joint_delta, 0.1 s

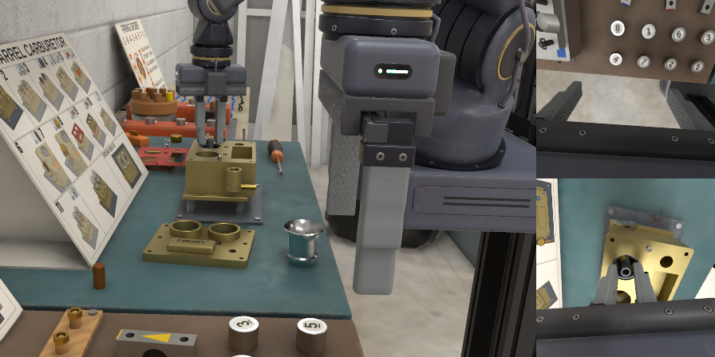R joints -45 46 -28 112 2 34 95, 395 -57 892, 0 0 -100, -96 -27 0, 20. L joints 39 14 -23 93 -5 57 -59, 260 587 988, 0 0 -100, 0 -100 0, 110. Torso joints 543. Base. Camera 331 936 1128, -4 -95 -30, -100 3 5

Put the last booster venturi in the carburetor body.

R507478499484483534471500 B500500500
